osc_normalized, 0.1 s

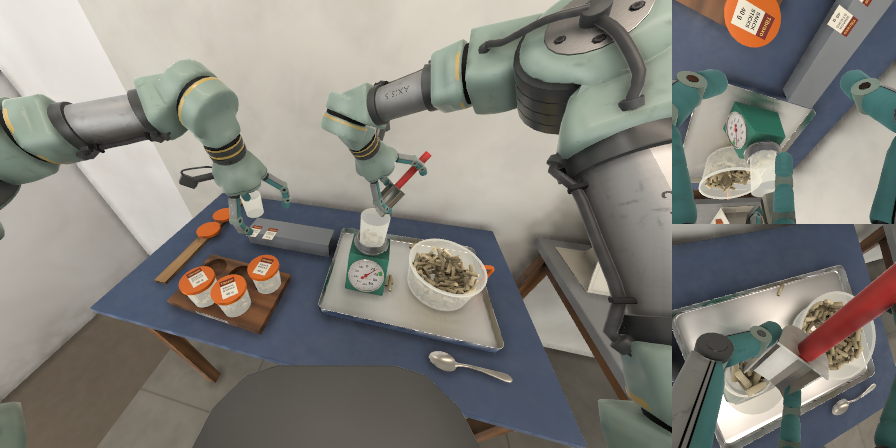R 610 -140 1074, 35 -52 -78, -84 -54 -2, 89, tips 0 -11 147, 68 41 144, -54 42 145. L 516 172 1069, 26 -6 -96, 69 71 14, 97, tips 0 56 147, 49 -28 147, -49 -28 147. Base. Head 0 40. Camera 112 1 1368, 76 0 -65, 0 -100 0

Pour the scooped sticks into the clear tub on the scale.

[0.000, 0.000, 0.000, 0.000, 0.000, 0.000, -0.04, 0.000, 0.000, 0.000, 0.000, 0.000, 0.000, 0.000, 0.000, 0.000, 0.000, 0.000, 0.000, 0.000, 0.000, 0.000, -0.37, 0.000, 0.000, 0.000, 0.000, 0.000, 0.000, 0.000, 0.000, 0.000, 0.000, 0.000, 0.000, 0.000, 0.000]
